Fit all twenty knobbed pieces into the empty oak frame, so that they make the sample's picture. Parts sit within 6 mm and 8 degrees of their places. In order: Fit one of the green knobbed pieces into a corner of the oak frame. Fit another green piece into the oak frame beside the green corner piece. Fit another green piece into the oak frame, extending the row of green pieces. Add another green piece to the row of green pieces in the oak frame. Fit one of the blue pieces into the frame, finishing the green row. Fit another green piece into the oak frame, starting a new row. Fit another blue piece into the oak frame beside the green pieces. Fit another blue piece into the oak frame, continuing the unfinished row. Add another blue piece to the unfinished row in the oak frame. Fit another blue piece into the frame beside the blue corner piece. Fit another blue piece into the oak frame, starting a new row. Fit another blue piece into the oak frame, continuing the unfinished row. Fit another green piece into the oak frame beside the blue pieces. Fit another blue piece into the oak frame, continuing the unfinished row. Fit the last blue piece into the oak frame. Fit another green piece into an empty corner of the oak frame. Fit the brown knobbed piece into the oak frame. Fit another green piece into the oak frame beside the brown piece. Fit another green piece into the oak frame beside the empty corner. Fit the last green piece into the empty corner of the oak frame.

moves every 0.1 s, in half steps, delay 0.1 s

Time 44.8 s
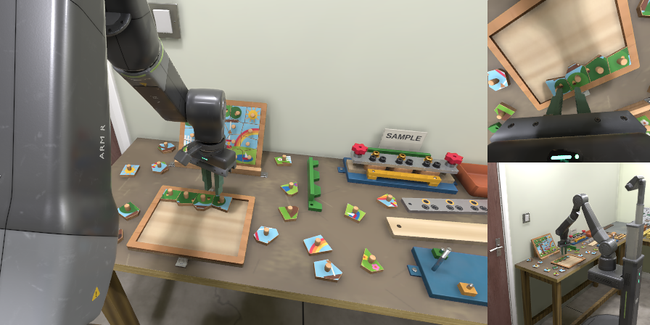C537 R479626385500600500414500551023e460493333

R404498544
R401498547
R400498549
R398498548
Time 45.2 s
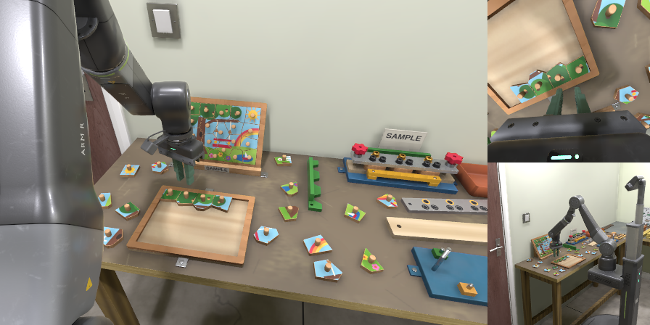C537 R461625394501600500413501550023e449495337

R399500546
R401500547
R401498547
R401498545
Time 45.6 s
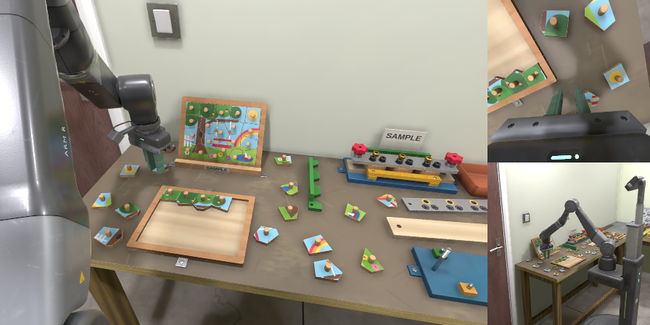C537 R437626406501600500413501550023e437500341

R407498543502498501500
R421500538
R439502529
R462508516
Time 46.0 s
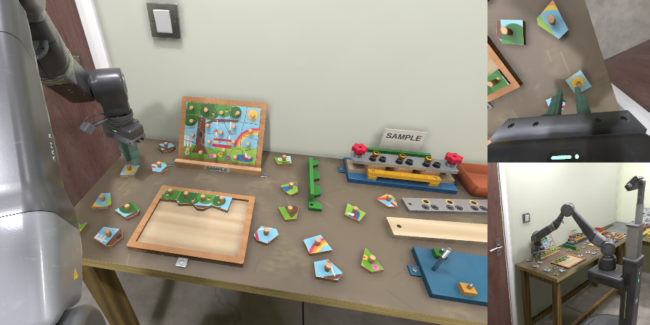C537 R417626415501600500413501549023e427506344

R483512507
R495512502
R500508500
hold
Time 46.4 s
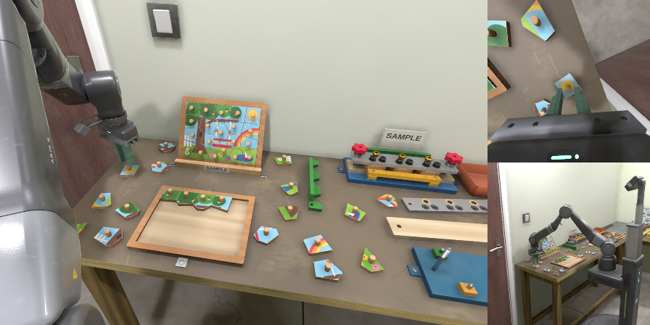C537 R413628417501600500413500549023e424510346

hold
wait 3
R504498497
R505498496
R504498497
